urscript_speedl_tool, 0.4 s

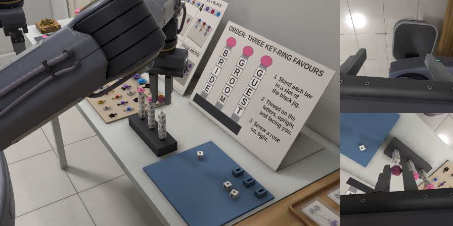R -18 467 755, 0 100 0, -96 0 28, 21. L -340 385 802, 0 100 0, 42 0 -91, 110. Base. Camera 615, 0 56 83, 100 0 0

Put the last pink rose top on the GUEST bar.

speedl(in_tool([-0.001, -0.002, 0.012, 0.00, 0.00, 0.00]), a=5) # right
rq_move(255) # right
speedl(in_tool([0.000, 0.000, 0.000, 0.00, 0.00, 0.00]), a=5) # left
rq_move(0) # left
set_base([0.000, 0.000, 0.000])
